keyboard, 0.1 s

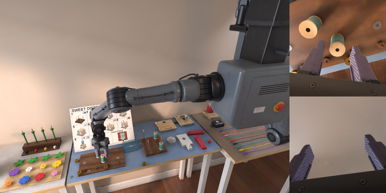R 598 372 1229, -27 -30 91, -87 49 -9, 94. L -280 774 771, 0 100 0, 97 0 -26, 47. Base. Camera 845, -1 44 90, 100 2 0

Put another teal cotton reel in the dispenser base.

L> f4
